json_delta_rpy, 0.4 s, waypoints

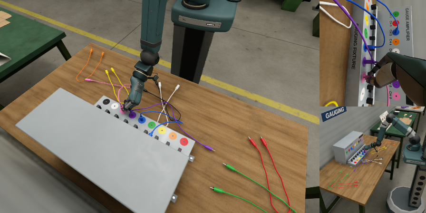R 644 -139 892, 40 -57 -72, 88 46 12, 0, tips 14 36 124, 16 55 126, 7 43 69. Camera 929 135 1447, -51 -20 -83, -35 94 -1

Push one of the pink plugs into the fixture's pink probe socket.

{"arm": {"position": {"x": 3.1, "y": -5.1, "z": 4.2}, "rotation": {"roll": 5.0, "pitch": 6.6, "yaw": -2.9}, "grip": 0.04, "thumb": {"thumb_x": 1.3, "thumb_y": -2.3, "thumb_z": 0.2}, "index": {"index_x": -1.0, "index_y": 5.2, "index_z": -0.9}, "middle": {"middle_x": 0.0, "middle_y": 0.0, "middle_z": 5.0}}}
